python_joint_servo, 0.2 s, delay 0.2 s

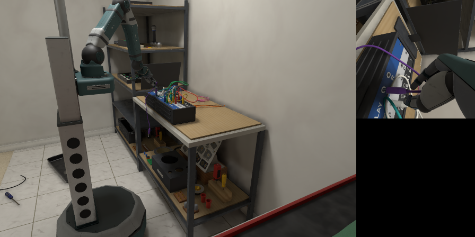R joints -31 34 135 -41 -47, 486 238 963, 54 -19 -82, 40 92 5, 7, tips 15 31 125, 15 62 126, 6 43 73. Torso joints 734. Base. Camera -73 -1338 1339, 40 85 -35, 91 -42 0
arm.servo_j([-0.539, 0.598, 2.351, -0.709, -0.818])
arm.gripper.move(0.007)
arm.move_thumb(0.015, 0.031, 0.125)
arm.move_index(0.015, 0.062, 0.126)
arm.move_middle(0.006, 0.043, 0.073)
torso.move(0.734)
base.move(0.000, 0.000, 0.000)

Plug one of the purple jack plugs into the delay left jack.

arm.servo_j([-0.539, 0.594, 2.351, -0.704, -0.823])
arm.gripper.move(0.000)
arm.move_thumb(0.016, 0.037, 0.125)
arm.move_index(0.016, 0.056, 0.126)
arm.move_middle(0.007, 0.043, 0.073)
base.move(0.000, 0.000, -0.001)
